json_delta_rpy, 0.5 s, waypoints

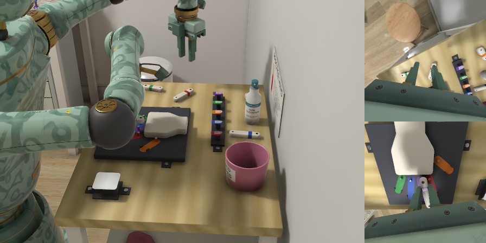R 426 65 64, 1 1 -100, 21 -98 -1, 17. L 550 351 107, 0 1 -100, 76 -65 -1, 32. Base. Camera 638 -901 725, -7 82 -57, 100 7 -2

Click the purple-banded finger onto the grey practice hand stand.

{"right": {"position": {"x": -12.2, "y": 12.0, "z": -11.8}, "rotation": {"roll": -0.2, "pitch": 0.3, "yaw": -7.1}, "grip": 0.09}, "left": {"position": {"x": -0.3, "y": -0.1, "z": 0.3}, "rotation": {"roll": 0.0, "pitch": -0.1, "yaw": 0.0}}, "base": {"forward": 0.0, "left": -0.1, "turn_left": 0.0}}
